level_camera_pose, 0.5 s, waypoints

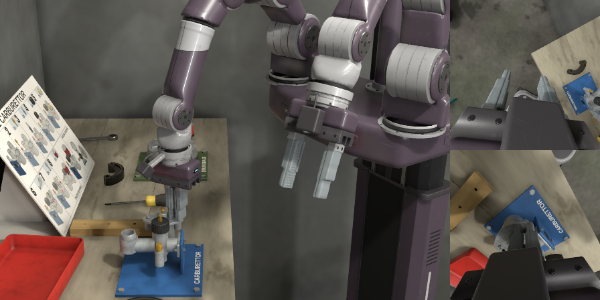R -100 658 1231, 1 100 0, 89 -1 -46, 8. L 120 430 894, -26 91 -33, -79 0 61, 49. Base. Camera 1583, 0 39 92, 100 0 0
R475664558501600500589499454008 L530608474474591467421500561049 B500500500

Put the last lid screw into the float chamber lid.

R475664558501600501586500450018 L530608473
